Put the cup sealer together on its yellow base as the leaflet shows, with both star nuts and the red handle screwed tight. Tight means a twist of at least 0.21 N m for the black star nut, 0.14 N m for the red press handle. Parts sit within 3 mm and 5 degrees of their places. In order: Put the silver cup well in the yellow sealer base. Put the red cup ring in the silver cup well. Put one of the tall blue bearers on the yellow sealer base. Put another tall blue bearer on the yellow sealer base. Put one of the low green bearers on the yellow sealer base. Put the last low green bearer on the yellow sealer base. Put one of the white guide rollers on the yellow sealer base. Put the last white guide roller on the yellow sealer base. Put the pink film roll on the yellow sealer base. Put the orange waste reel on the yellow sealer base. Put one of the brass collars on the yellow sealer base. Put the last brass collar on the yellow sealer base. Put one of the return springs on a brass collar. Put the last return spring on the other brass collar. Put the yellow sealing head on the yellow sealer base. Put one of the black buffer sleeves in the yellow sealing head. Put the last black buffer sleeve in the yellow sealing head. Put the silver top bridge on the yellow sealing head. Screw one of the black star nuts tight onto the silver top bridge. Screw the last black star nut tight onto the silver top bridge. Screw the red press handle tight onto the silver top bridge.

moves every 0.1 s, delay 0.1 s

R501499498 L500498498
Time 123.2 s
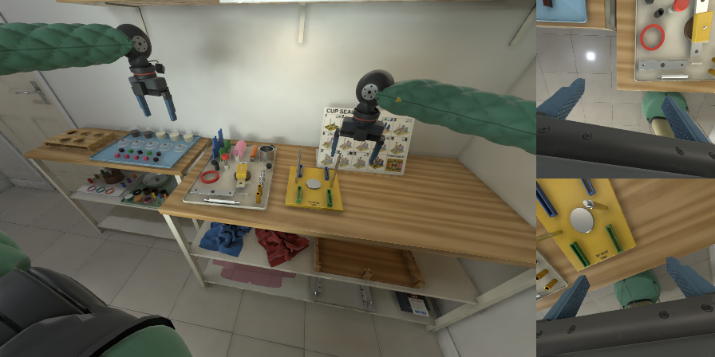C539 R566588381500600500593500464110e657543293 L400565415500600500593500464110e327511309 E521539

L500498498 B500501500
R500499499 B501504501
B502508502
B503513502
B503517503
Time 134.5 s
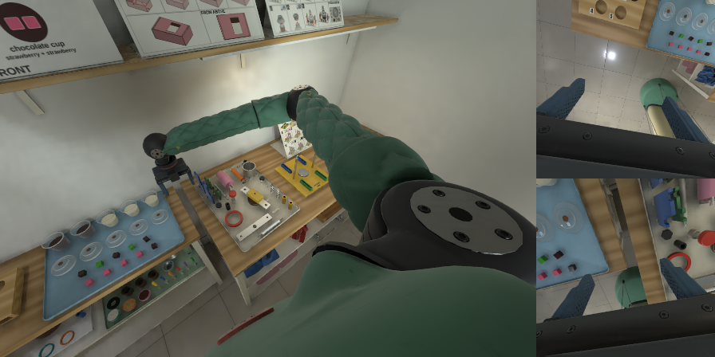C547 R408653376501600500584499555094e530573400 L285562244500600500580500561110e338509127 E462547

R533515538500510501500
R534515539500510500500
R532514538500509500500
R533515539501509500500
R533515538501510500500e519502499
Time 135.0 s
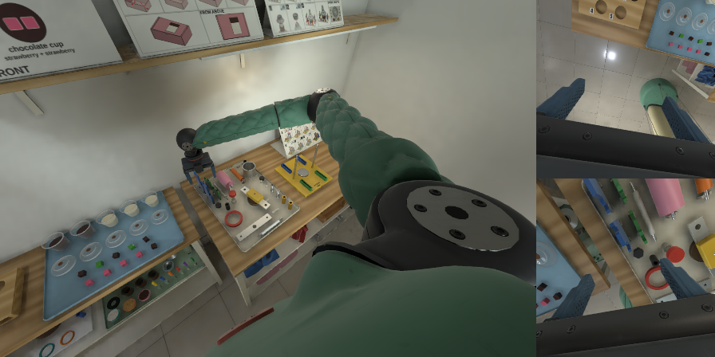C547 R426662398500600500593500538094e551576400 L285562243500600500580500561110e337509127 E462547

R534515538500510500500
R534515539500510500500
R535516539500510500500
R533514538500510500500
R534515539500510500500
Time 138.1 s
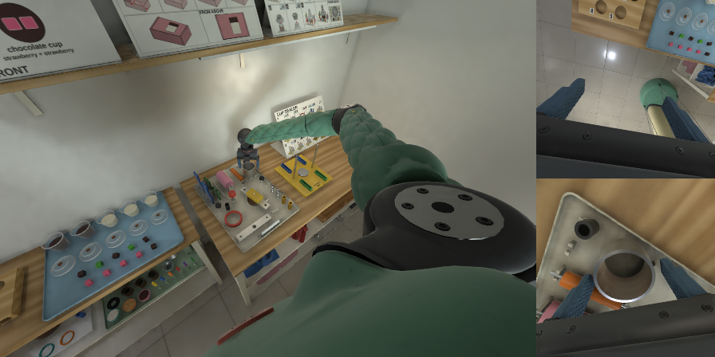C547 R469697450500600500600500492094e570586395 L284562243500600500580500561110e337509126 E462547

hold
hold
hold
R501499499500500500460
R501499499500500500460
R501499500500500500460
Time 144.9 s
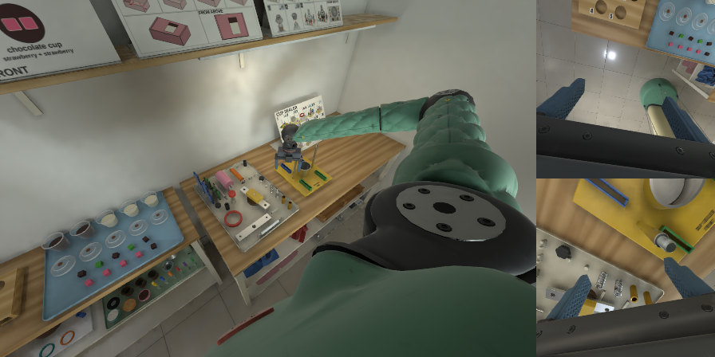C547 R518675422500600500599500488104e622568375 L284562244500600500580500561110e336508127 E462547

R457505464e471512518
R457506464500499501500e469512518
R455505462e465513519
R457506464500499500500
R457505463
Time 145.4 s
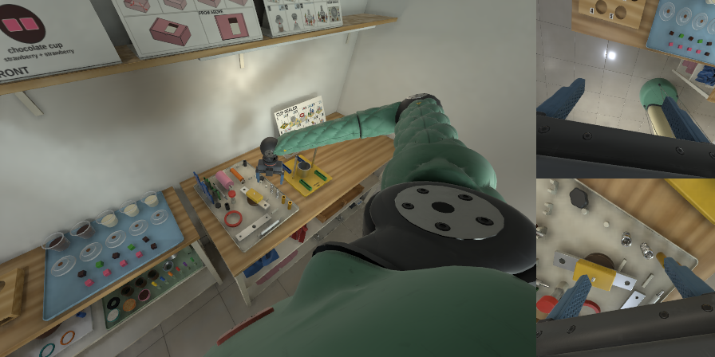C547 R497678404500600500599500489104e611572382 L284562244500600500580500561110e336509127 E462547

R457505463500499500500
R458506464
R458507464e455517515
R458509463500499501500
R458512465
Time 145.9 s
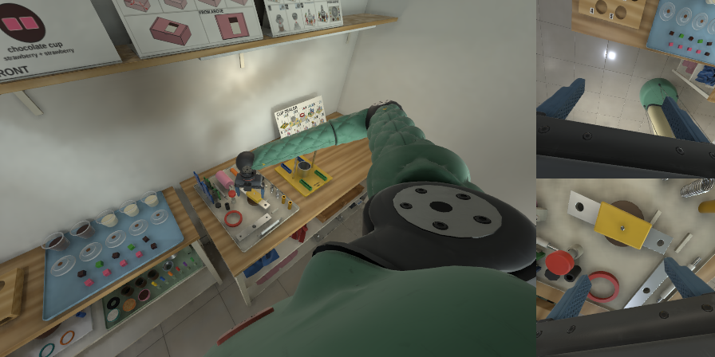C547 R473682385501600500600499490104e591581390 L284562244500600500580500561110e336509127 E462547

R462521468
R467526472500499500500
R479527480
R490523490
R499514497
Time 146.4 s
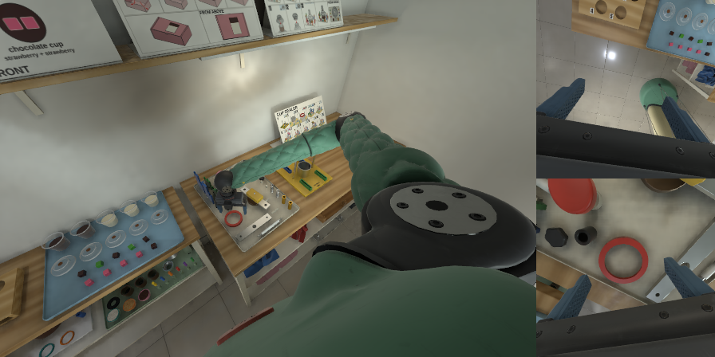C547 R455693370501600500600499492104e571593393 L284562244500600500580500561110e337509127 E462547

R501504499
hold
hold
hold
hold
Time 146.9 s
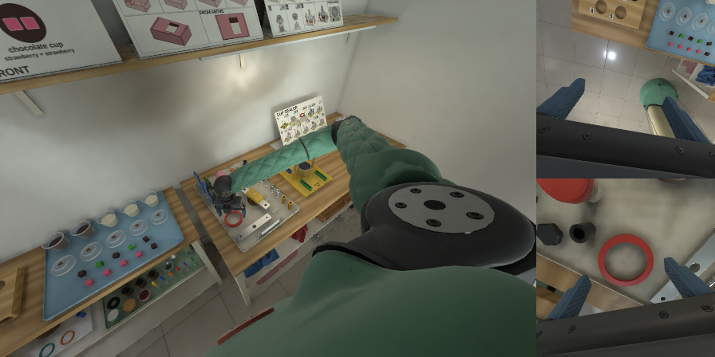C547 R454697369500600501600500492104e569595393 L285562244500600500580500561110e337509127 E462547

R502499501
hold
R502499501
R502499500
hold
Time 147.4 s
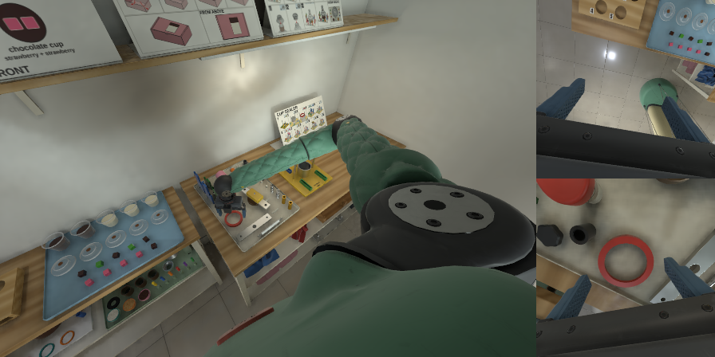C547 R454697370500600501600500492104e570595393 L285562244500600500580500561110e337509127 E462547

hold
R502510500e493504500
R502520500e491508499
R502521500
R501515501
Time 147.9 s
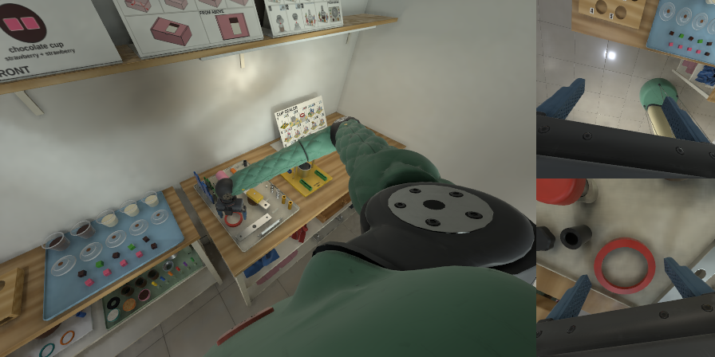C547 R455703370500600500600500492104e569596393 L284562244500600500580500561110e337509127 E462547

R502508500
hold
R501499500
hold
R501499500499500501460
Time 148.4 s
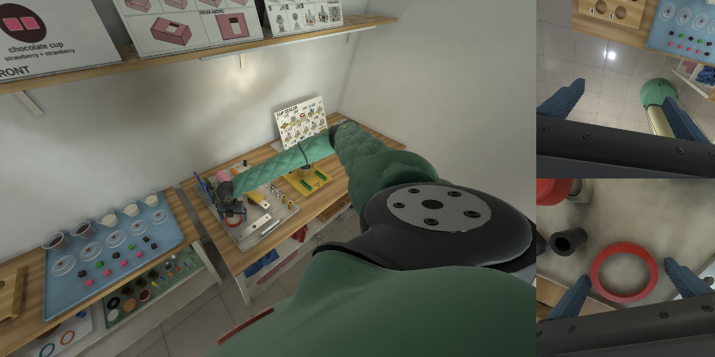C547 R455706370500600501600500492104e568599392 L285562244500600500580500561110e337509127 E462547

R501499500499500500460
R501499500500500500460
R501499500501500500460
R502499500500500500460
R501499499500500500490
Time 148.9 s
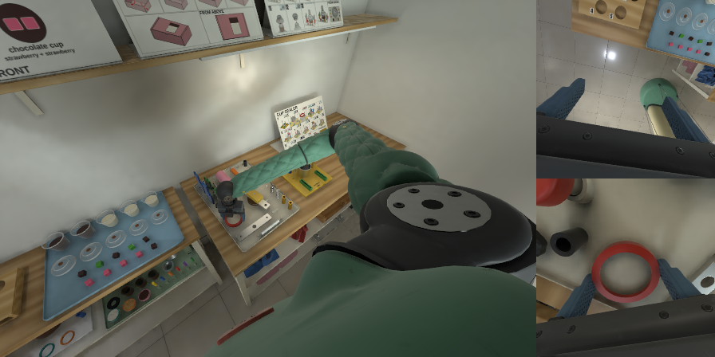C547 R455706370500600500600500492086e568598392 L285562244500600500580500561110e337509127 E462547

R501499500500500501490
R501499500500500501490
R502497500500500500500
R501485499
R502471501
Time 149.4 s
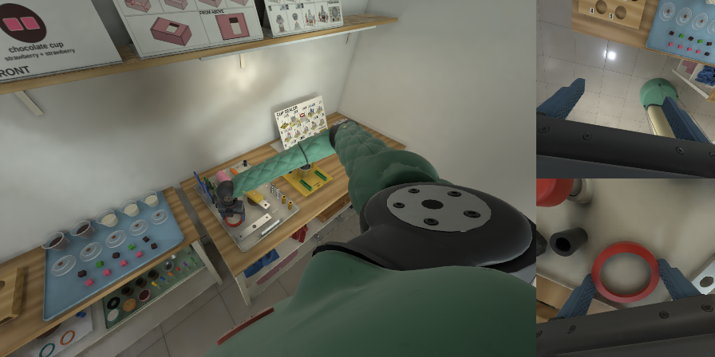C547 R455705370500600500600500492086e568598392 L285562244500600500580500561110e337509127 E462547

R505457505
R510452511
R516454521
R523461530e523474501
R530470537500501500500e527476498
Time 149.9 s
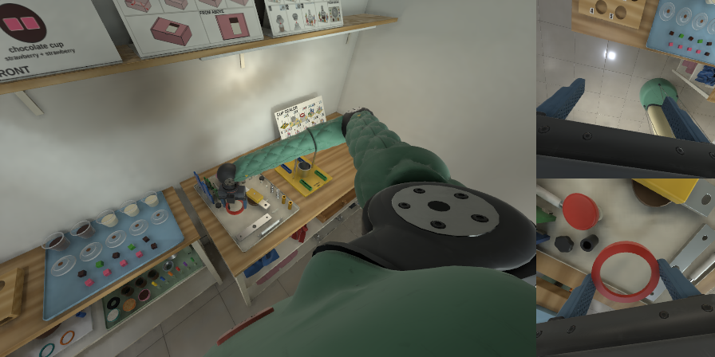C547 R460684377500600500600500492086e576588393 L285562244500600500580500561110e337509127 E462547

R533478539e529481495
R536481540e530483493
R538481539500501500500e530483492
R540481537e530485490
R541482535501501499500e528484490
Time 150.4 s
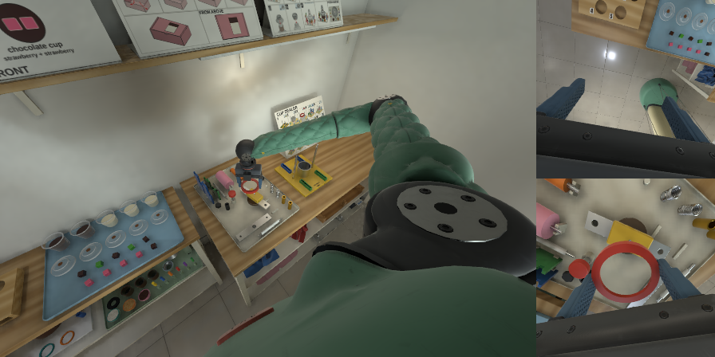C547 R477672397500600500600500490086e595576389 L284562244500600500580500561110e336509127 E462547

R542481536
R542481535500501500500
R543481535
R543481535500501500500
R542481533
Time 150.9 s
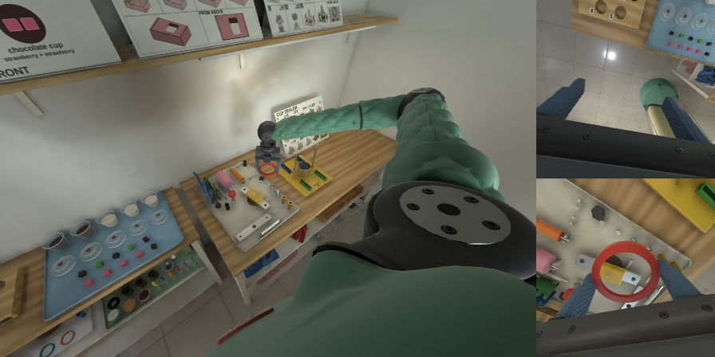C547 R501662417500600500599500489086e615567380 L284562244500600500580500561110e336509127 E462547

R543481533
R544481532500501500500
R544481531
R545481530
R546482529
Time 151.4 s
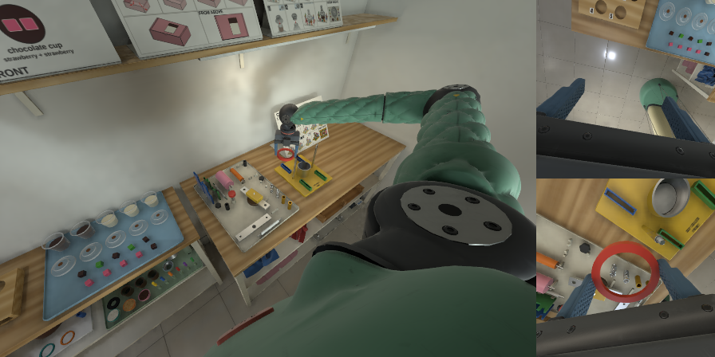C547 R521653433500600500599500488086e626562373 L284562244500600500580500561110e336509127 E462547

R548483527501501499500
R547489523
R541509518500501500500
R533531514
R521546509e492508507
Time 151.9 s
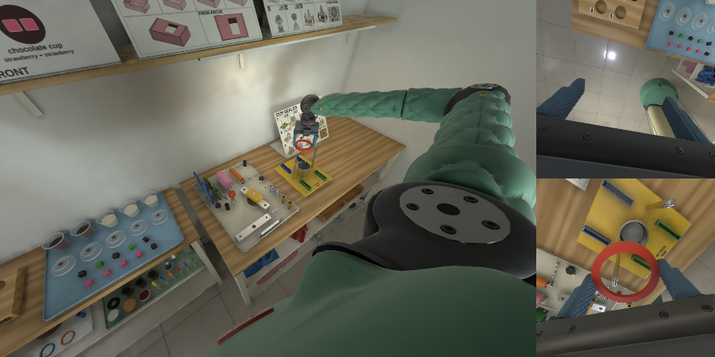C547 R545655446500600500599500487086e634560366 L284562244500600500580500561110e335509128 E462547

R513553505e487510511
R506553502e484512513
R504550500e483515513
R503541499e484514512
R502527499e488509509
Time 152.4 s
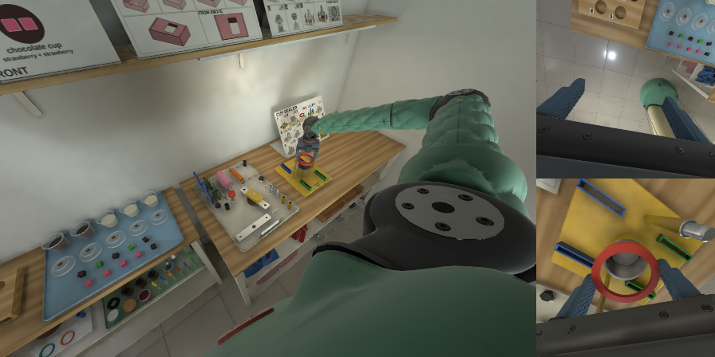C547 R549681448500600500599500487086e629565370 L284562244500600500580500561110e336508127 E462547

R500514498
R500503499
R500498499
hold
hold
hold
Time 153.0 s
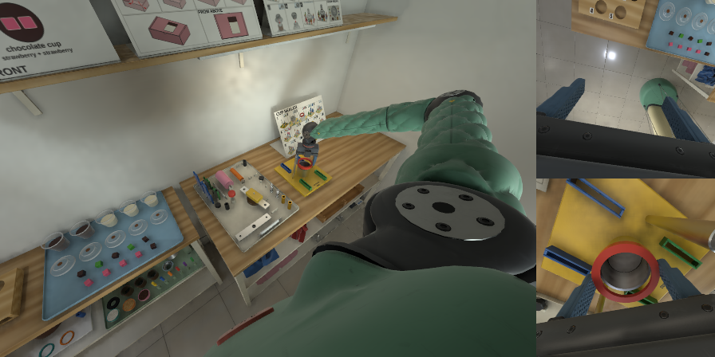C547 R549685448500600500599500487086e628565371 L284561244500600500580500561110e336508127 E462547

R499498499
hold
hold
R500498498
hold
hold
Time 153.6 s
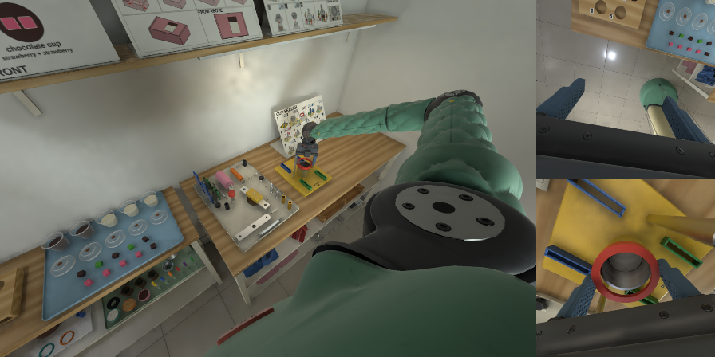C547 R549685447500600500599500487086e628565371 L284561244500600500580500561110e336508127 E462547

R501501500
R501504500
R500508499
R500510499
R500507499
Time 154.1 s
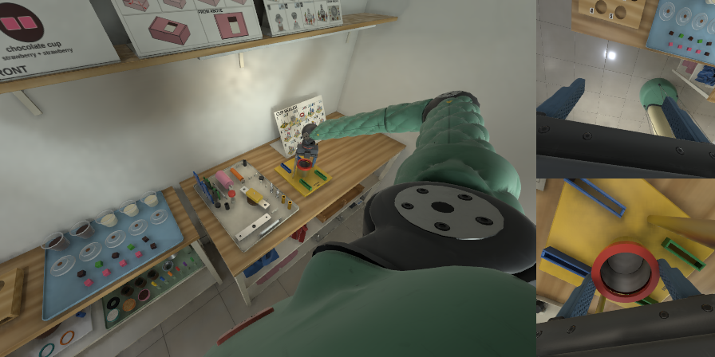C547 R549688448500600500599500487086e627566372 L284561244500600500580500561110e336508127 E462547

hold
hold
R501499499501500500514
hold
hold
hold
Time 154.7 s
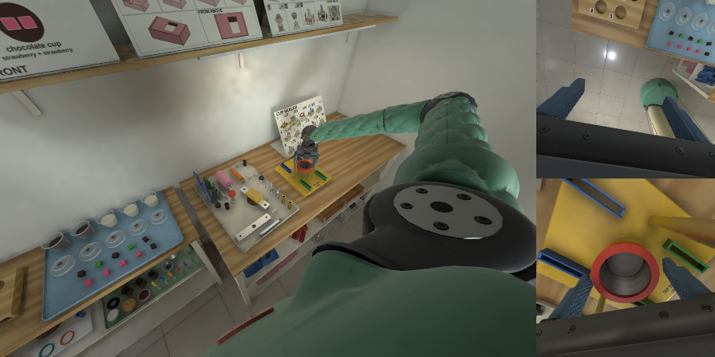C547 R549689448500600501599500487100e626567372 L284561244500600500580500561110e336508127 E462547

R499497499
R494486500499501500500
R487476502
R471477504500503500500
R455485506500505500500
R447492507500506500500
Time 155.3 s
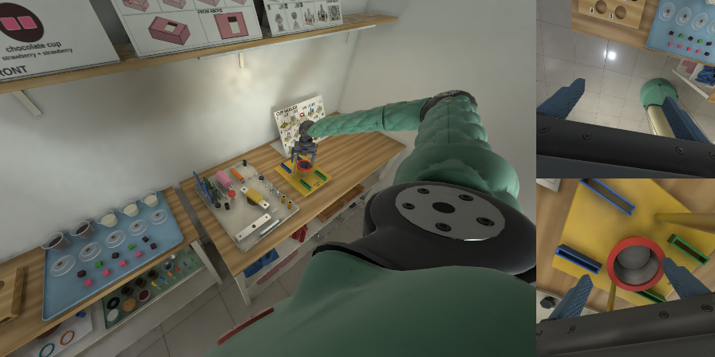C547 R543682449500600500599500484100e624566373 L284561244500600500580500561110e335508127 E462547

R445494507500506500500
R445494504500506500500
R446493502500506500500
R447493500501507500500e458508521
R445493499501507501500e457507520
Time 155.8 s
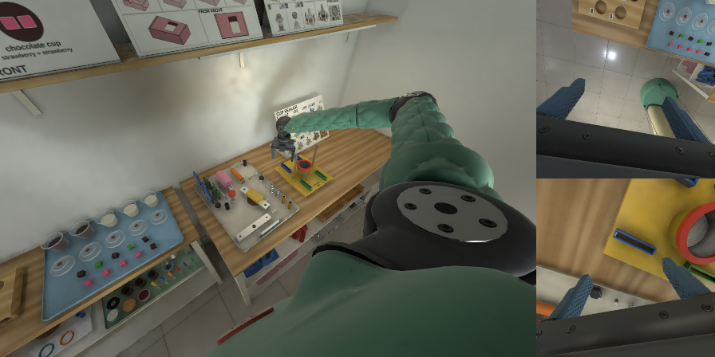C547 R512679452501600499596499472100e604572385 L284562244500600500580500561110e336508127 E462547

R445492497500507501500e456507519
R447494496500507500500
R445493495500507500500
R445493493500507500500
R446493492500508500500
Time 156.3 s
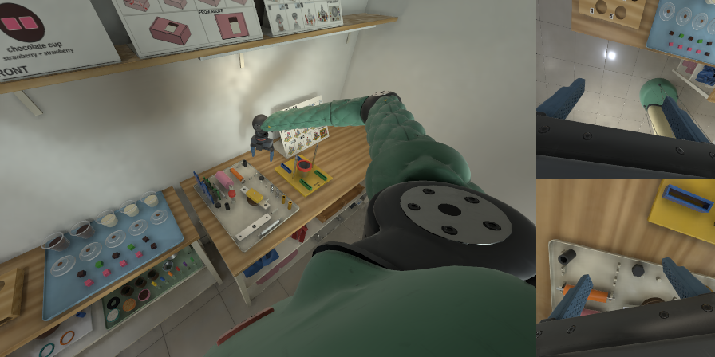C547 R483677451500600499592499460100e584575394 L284562243500600500580500561110e336509127 E462547

R447493491501508500500
R449493489501507501500
R448493489500507501500e453506508
R447493488500508500500e450505507
R447493487500508500500e448505506
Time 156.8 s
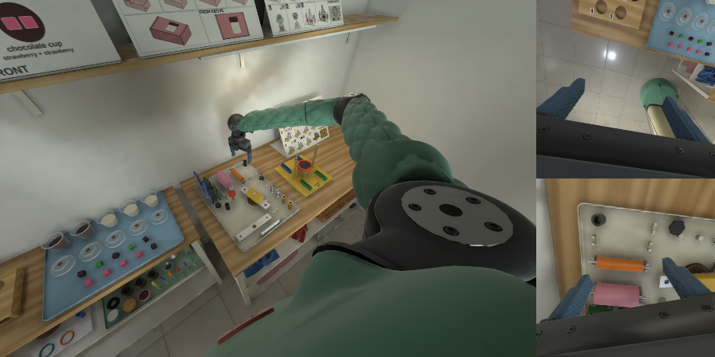C547 R454674446500600500585500447100e563578398 L284562243500600500580500561110e337509126 E462547

R447493486500508500500
R450493485500508501500
R449493482501508501500
R451493480501508500500
R454492476500508500500
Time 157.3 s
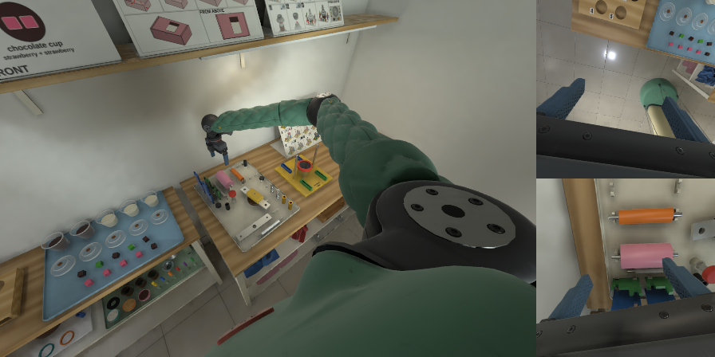C547 R426671437500600500576500435100e541579399 L285562243500600500580500561110e337509126 E462547

R456493471500508501500
R459495468500508501500
R465500468500508500500
R476508476500506500500
R486514486
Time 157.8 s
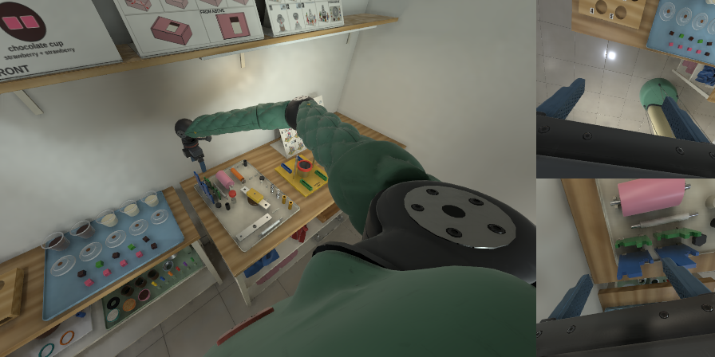C547 R406669424500600500566500425100e527581398 L285562243500600500580500561110e338509126 E462547

R497511496
hold
hold
hold
R501498499
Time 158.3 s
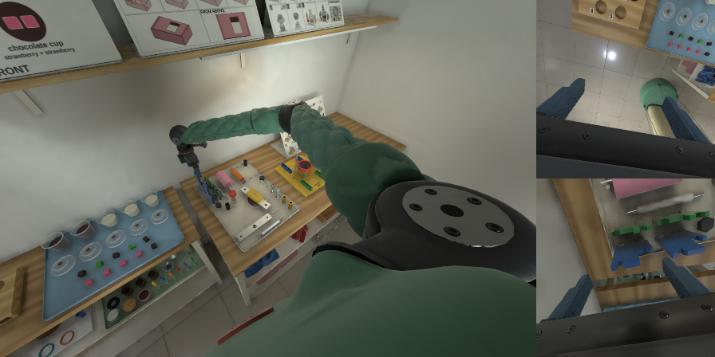C547 R402673420500600500565500424100e523584397 L285562243500600500580500561110e338509126 E462547

hold
hold
R503499500500501500500
hold
hold
